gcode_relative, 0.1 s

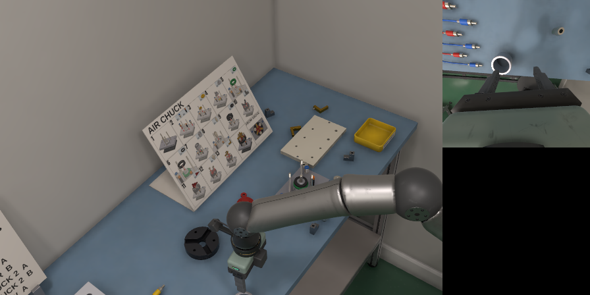R 439 450 109, 1 0 -100, 50 -86 0, 74. Base. Camera -197 790 1256, 64 -31 -70, -51 -85 -9

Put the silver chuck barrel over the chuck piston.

G91 G1 X-7.1 Y10.7 Z-6.0 A0.0 B0.0 C0.3 S74.0
